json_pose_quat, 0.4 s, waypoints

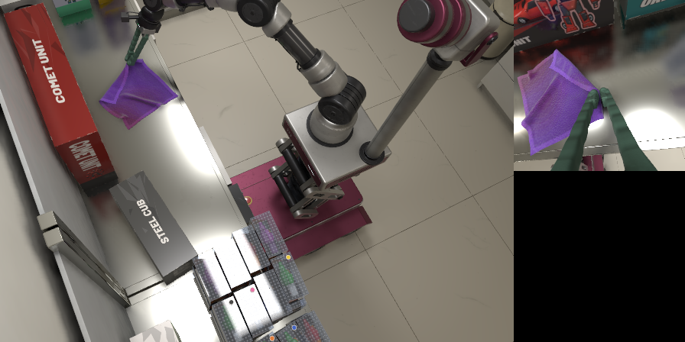R 578 -484 426, 50 7 -86, 2 -100 -7, 3. Camera 764 551 1837, -26 -31 -91, -89 45 10
{"arm": {"position": [0.578, -0.484, 0.426], "rotation": [0.039, -0.964, 0.001, -0.262], "gripper": 0.003}}

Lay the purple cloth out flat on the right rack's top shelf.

{"arm": {"position": [0.587, -0.511, 0.422], "rotation": [0.039, -0.960, 0.087, -0.263], "gripper": 0.005}}
